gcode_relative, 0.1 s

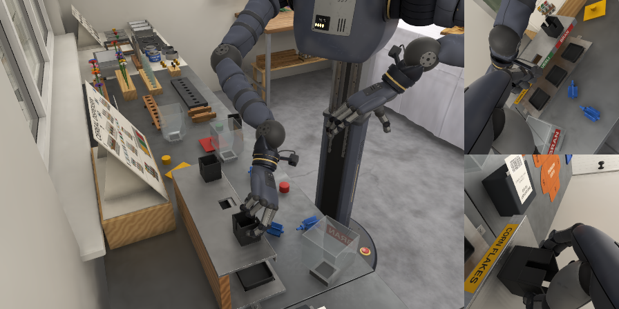R 661 82 202, 55 -32 -77, 48 88 -3, 47, tips 15 16 124, 24 78 125, 6 78 125, -10 43 56, -22 42 51. L 366 209 354, 0 0 -100, -59 80 0, 96, tips 15 24 117, 21 -117 117, 4 -118 119, -12 -118 115, -28 -115 94. Base. Camera 1151 461 819, -63 -54 -56, -62 78 -5

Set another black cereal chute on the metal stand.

T1 G91 G1 X1.0 Y0.7 Z-0.8 A0.0 B0.0 C0.0 S32.1
